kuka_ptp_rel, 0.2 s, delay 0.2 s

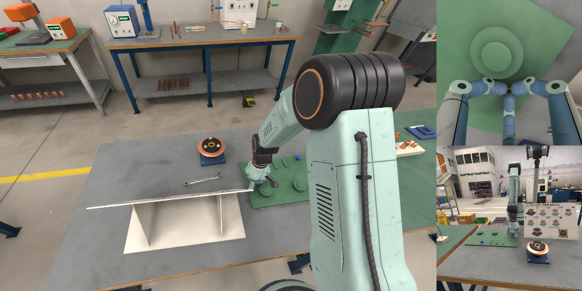R joints 4 32 116 1 25 -87, 427 -34 870, 0 0 -100, 14 99 0, 8, tips 0 -12 132, 10 6 132, -10 6 132. Torso joints 299. Base. Camera 49 195 1551, 67 -13 -73, -18 -98 0

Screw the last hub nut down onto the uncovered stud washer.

PTP_REL {A1 0.02, A2 -3.06, A3 0.20, A4 -0.07, A5 2.85, A6 0.06}
GRIP(0.0)
